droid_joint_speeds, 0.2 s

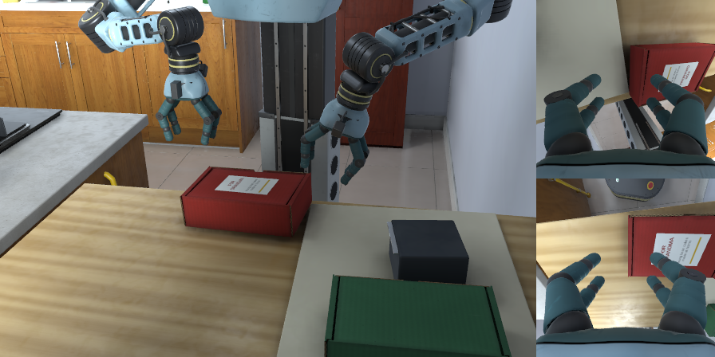R joints 54 20 -71 103 57 -101 -24, 401 -23 174, 0 -1 -100, -14 99 -1, 63, tips 19 -40 131, 19 39 131, -19 40 131, -19 -40 131. L joints 33 76 -53 114 85 -66 129, 398 279 151, 4 -31 -95, 13 -94 31, 64, tips 19 40 131, 19 -40 131, -19 -40 131, -19 40 131. Torso joints 866. Base. Camera 1336 633 616, -80 -41 -44, -44 90 -3

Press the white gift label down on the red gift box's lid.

done
